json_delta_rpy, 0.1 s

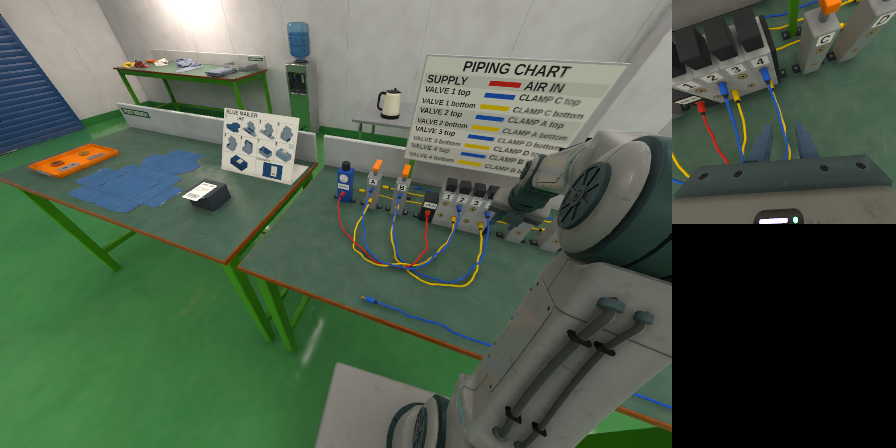R 585 -159 170, 40 -14 -90, -33 -94 0, 32. Base. Camera 3 173 607, 70 20 -69, 27 -96 0

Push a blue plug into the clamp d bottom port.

{"arm": {"position": {"x": -18.8, "y": -22.5, "z": -1.9}, "rotation": {"roll": 0.1, "pitch": -0.2, "yaw": -4.1}}}
